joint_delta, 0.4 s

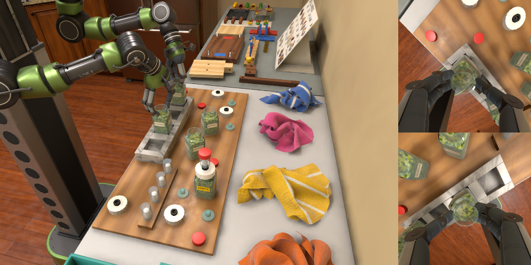R joints -35 -4 106 18 -66 151, 404 38 137, 0 -2 -100, -48 -88 2, 36, tips 0 -27 145, 12 27 146, -12 26 146. L joints 9 -15 118 32 -79 127, 407 215 148, -2 1 -100, 70 -71 -2, 36, tips 0 26 145, 12 -27 146, -12 -28 146. Torso joints 825. Base. Camera 740 -679 650, -21 75 -63, 97 25 -3

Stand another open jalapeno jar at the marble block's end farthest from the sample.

R500499487502513495485t500514495i500488497m500488497 L499498502500501501485t500486496i500512497m500513497 B500500500
